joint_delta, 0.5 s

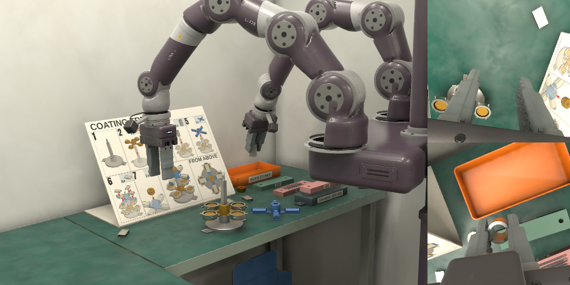R joints -1 19 51 77 -45 14 66, 536 -221 132, 38 -17 -91, -40 -92 1, 23. L joints 10 37 15 87 1 43 -113, 495 263 161, -3 -1 -100, 97 -23 -2, 46. Torso joints 727. Base. Camera -444 1281 519, 59 -78 -20, -80 -60 -3

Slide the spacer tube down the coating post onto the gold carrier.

R289386584511492598696477 L550554498442499494451500 B500500500
